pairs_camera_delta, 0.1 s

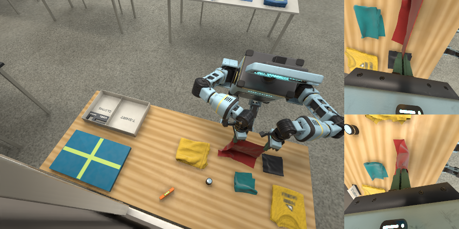R 382 156 1032, 3 66 75, 3 -75 66, 2. L 554 199 1005, -7 64 77, 33 -71 62, 2. Base. Camera 1136, -2 -54 -84

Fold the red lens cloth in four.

R: position x=+4 y=-5 z=+25 rotation rx=-1.5 ry=-1.4 rz=+0.7 grip=-2 | L: position x=+8 y=-4 z=+24 rotation rx=-1.8 ry=+0.0 rz=+0.1 grip=-1 | base forward=+0 left=+0 turn_left=+0.0
